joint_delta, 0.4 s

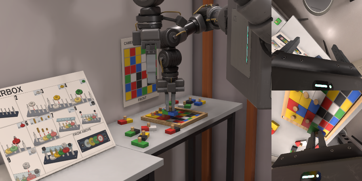R joints 85 90 -106 126 -73 -12 30, 287 -513 70, 0 0 -100, -100 -7 -1, 12. L joints 130 11 -102 123 -64 31 -155, 382 64 330, 0 0 -100, 0 100 0, 110. Torso joints 773. Base. Camera 415 1119 539, 1 -97 -23, -100 0 -3

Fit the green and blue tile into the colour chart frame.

R473494483485540480475488 L500501500501500500501500 B500500500
